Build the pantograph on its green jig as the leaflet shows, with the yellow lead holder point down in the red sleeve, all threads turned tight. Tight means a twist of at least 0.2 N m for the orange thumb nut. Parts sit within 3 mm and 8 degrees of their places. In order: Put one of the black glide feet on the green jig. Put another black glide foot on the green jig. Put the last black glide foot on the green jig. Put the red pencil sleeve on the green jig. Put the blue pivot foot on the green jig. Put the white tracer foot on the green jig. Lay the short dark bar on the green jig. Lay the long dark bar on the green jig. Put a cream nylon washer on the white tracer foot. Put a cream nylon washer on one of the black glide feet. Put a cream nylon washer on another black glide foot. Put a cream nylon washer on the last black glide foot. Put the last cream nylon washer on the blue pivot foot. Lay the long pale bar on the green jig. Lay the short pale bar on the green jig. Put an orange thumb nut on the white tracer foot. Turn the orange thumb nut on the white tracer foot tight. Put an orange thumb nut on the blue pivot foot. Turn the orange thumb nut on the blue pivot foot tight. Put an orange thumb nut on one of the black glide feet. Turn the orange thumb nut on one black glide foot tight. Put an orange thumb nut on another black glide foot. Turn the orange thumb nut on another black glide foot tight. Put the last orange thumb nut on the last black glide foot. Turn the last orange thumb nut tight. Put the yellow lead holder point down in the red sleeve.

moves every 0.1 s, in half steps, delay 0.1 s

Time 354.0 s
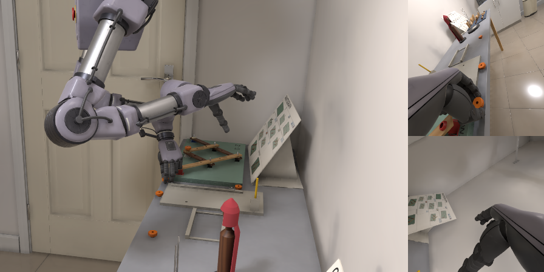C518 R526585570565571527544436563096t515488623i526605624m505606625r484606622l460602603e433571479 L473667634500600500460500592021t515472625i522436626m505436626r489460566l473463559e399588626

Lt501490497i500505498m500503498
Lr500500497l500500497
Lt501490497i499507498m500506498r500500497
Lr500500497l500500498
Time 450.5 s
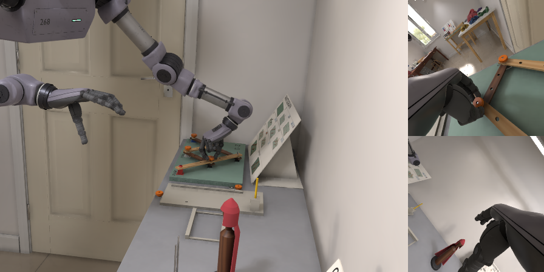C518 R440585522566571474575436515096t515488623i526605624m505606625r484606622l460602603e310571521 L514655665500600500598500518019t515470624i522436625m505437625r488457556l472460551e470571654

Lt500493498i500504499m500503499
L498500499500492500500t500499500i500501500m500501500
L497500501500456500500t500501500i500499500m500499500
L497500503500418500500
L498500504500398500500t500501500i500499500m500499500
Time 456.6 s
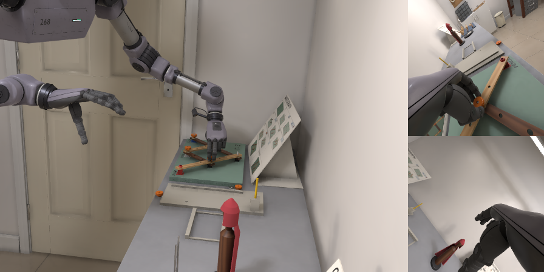C518 R440585522566571474575436515096t515488623i526605624m505606625r484606622l460602603e310571521 L513655666501600501501499600019t515470624i522435625m505437625r488457556l472460551e445569690

L500500500501610503500t501486496i499509498
L499500497501606503500
L499500497501608503500
L501500498503608503500i499508497
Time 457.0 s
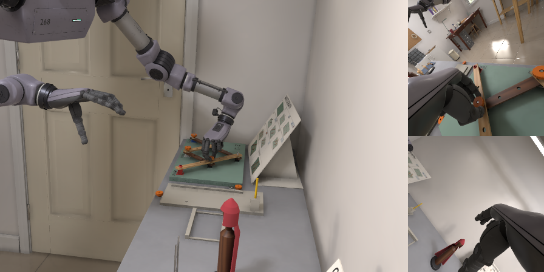C518 R440585522566571474575436515096t515488623i526605624m505606625r484606622l460602603e310571521 L514656666501600499570500571018t515470624i522435625m505437625r488457556l472460551e463571669

L499500497503588503500t501488497
L499500497504546502500m500505498
L499500502502514501500t501487496m500506498
Lt501485496
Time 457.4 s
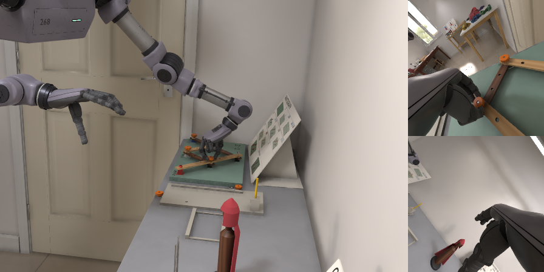C518 R440585522566571474575436515096t515488623i526605624m505606625r484606622l460602603e310571521 L514655665500600500598500520019t515470624i522436625m505437625r488457556l472460551e470571655

Lt501485495
Lt500491498i500505499m500503499
L498498499t500499500i500501500m500501500
L500498500502480501500t500501500i500499500m500499500
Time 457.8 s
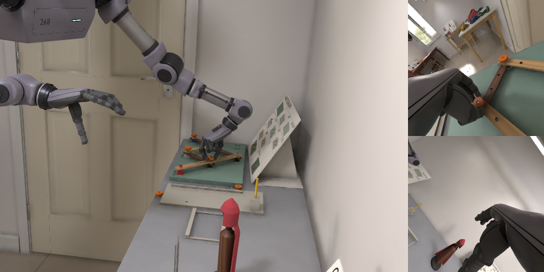C518 R440585522566571474575436515096t515488623i526605624m505606625r484606622l460602603e310571521 L514655666500600500598500519019t515470624i522435625m505437625r488457556l472460551e470570654

L499500502503440499500t500501500
L499500502501408498500t500501500i500499500m500499500
L496500505498396499500i500499500m500499500
L497500503498392499500t500502500i500498500m500498500
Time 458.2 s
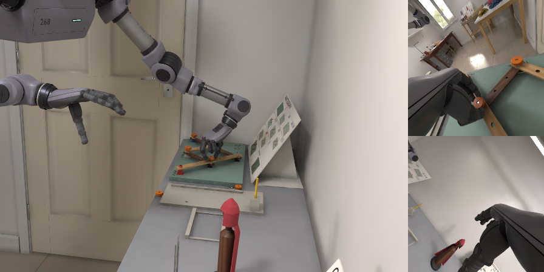C518 R440585522566571474575436515096t515488623i526605624m505606625r484606622l460602603e310571520 L514655666500600502585499553023t515472624i522434625m505436625r488457556l472460551e467571662

L500498500498394499500i500499500
L498498499499390497500t500501500i500501500m500499499
L498500499497392497500i500501500
L496500498497396497500m500499500r500501502l500501502
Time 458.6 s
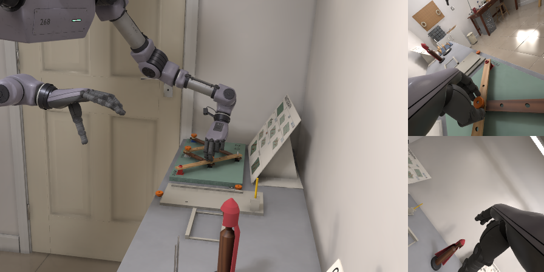C518 R440585522566571475575436515096t515488623i526605624m505606625r484606622l460602603e310571520 L513655666499600503522498598026t515474624i522433625m505434625r488457556l472460551e451571684

L498500499499398497500
L498500499499402497500r500501502
L499500497497410497500
L498500495497416497500
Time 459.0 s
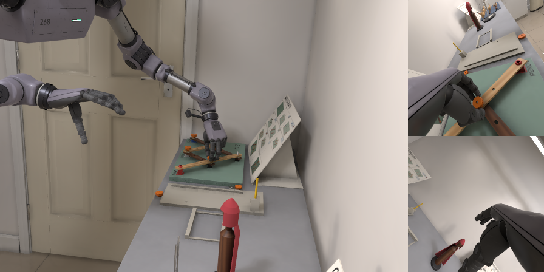C518 R440585522566571475575436515096t515488623i526605624m505606625r484606622l460602603e310571520 L513655666498600502451497587026t515474624i522433625m505433625r488458557l472461552e434567698

L500500496500418496500
L500498496500420496500
L500498496502422496500
L501500498502414496500
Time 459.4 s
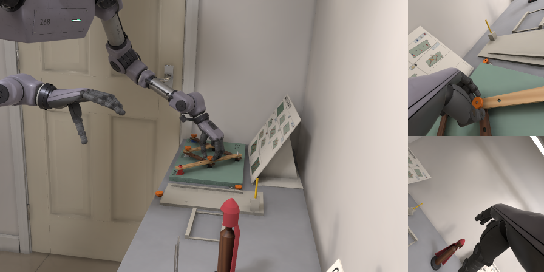C518 R440585522566571474575436515096t515488623i526605624m505606625r484606622l460602603e310571521 L513655665499600500410499544026t515474624i522433625m505433625r488459558l472461552e421572695

L502502496502408496500r500500502l500500501
L500502496501400498500
L502500496503396499500r500500501
L503498499503394499500
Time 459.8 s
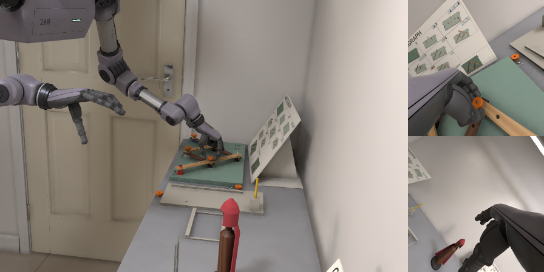C518 R440585522566571474575436515096t515488623i526605624m505606625r484606622l460602603e310571521 L513655665499600499402499480026t515474624i522433625m505433625r488459559l472461553e415581683

L503498499503394499500
L503500499503390499500
L503500497504392500500
L501498498504392502500
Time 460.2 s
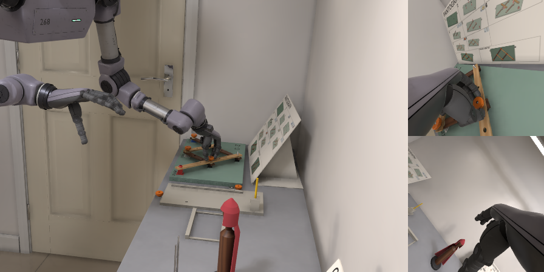C518 R440585522566571474575436515096t515488623i526605624m505606625r484606622l460602603e310571521 L513655665500600499443499418026t515474624i522433625m505433625r488459559l472461553e421588665

L501498498502392501500i500499500m500499500r500500501l500501501
L502498501502394501500
L502498501502396501500
L502498501501422503500l500500501
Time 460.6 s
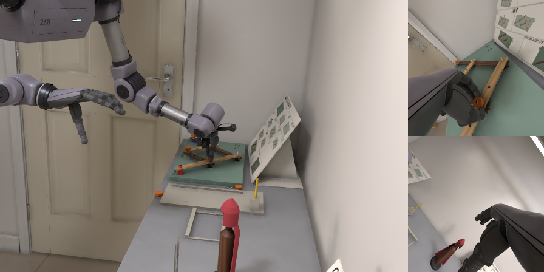C518 R440585522566571474575436515096t515488623i526605624m505606625r484606622l460602603e310571521 L513656665501600500517499401027t515474624i522432625m505432625r488459560l473462554e438588653

L500498500501466503500t500501500r500501503l500500503
L496500498r500501504l500501504
Lr500501504
Lt500499500r500500504l500501503
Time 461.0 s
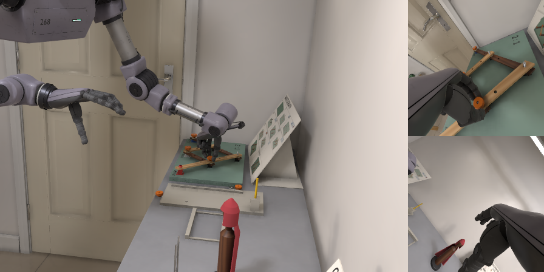C518 R440585522566571474575436515096t515488623i526605624m505606625r484606622l460602603e310571521 L513655665500600500550500413027t515474624i522432625m505432625r489459563l473462557e448585650

L502498501t500496500i500504500m500504500r500500502
L502500501t501494499i500502499m500503499l500500501
L503500499t502480494i499510497m500509496r500500498l500499498
L503500499500504500500t504468487i499516495m500514494r500500497l500500497
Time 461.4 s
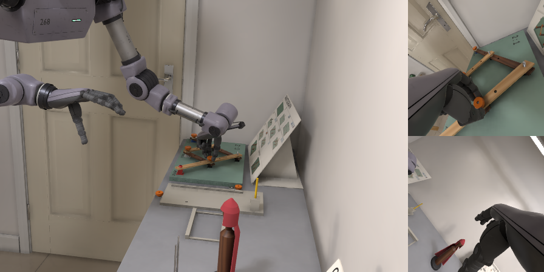C518 R440585522566571474575436515096t515488623i526605624m505606625r484606622l460602603e310571521 L514655665500600500550500413023t515472624i522434625m505434625r489460566l473463560e448585650

L500500500500532500500t504468486i499517494m500515494
L498500499500572500500i499518494m500515494r500500497l500500498
L496502498499598502500t504467485i498521493m500517493r500500497l500500498
L498502499500606500500t504469486i498520493m500516493l500500498
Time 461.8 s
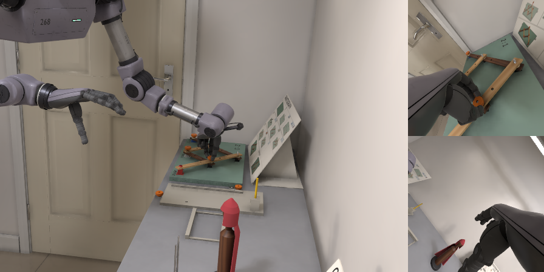C518 R440585522566571474575436515096t515488623i526605624m505606625r484606622l460602603e310571521 L514655665500600500527500404018t515467623i522434625m505436624r489460563l473463557e442587651

L500500500498608499500t503472488i499518494m500514494r500500497l500500498
L498500499498606499500t503476491i499514496m500511496l500499498
L497500501498606499500t502480493i499511497m500509497r500499497l500499498
L498500499498606499500t502484495i499509498m500507498l500499498
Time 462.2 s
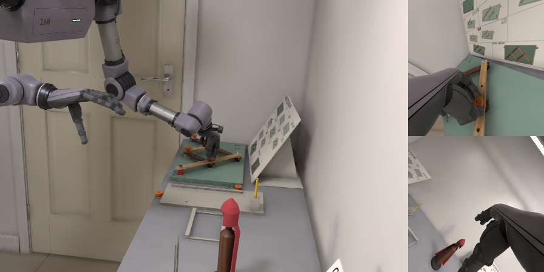C518 R440585522566571474575436515096t515488623i526605624m505606625r484606622l460602603e310571520 L513655665499600501452500412018t515468623i522435625m505436624r489460559l473462554e424589662

L499500502498606499500t501487496i499508498m500506498r500499498l500499498
L499500502496608498500t501489497r500499498
L499500502496606498500t501490497m500505498r500499499l500499499
L500500500496600498500t501488497m500506498r500499499l500499499
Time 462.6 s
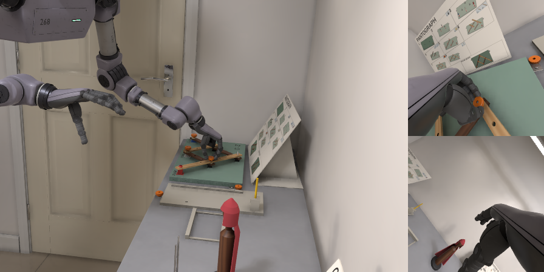C518 R440585522566571475575436515096t515488623i526605624m505606625r484606622l460602603e310571520 L513655665499600501404499471019t515469624i522435625m505436625r488458556l473461552e415583680

L500500500497592501500t501486496
L500500500497588501500t502485495i499508497
L501502503497580501500
L501502503497580501500
